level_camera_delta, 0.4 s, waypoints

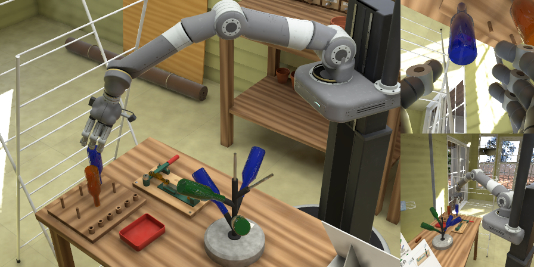R -398 1154 1625, -39 92 3, -20 -6 -98, 62, tips 0 -43 176, 30 41 178, 0 42 178, -30 42 178. Base. Camera 1388, -2 58 82, 100 3 0

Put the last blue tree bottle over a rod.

R483507510505490504499t500500500i500500500m500500500r500500500 B500500500
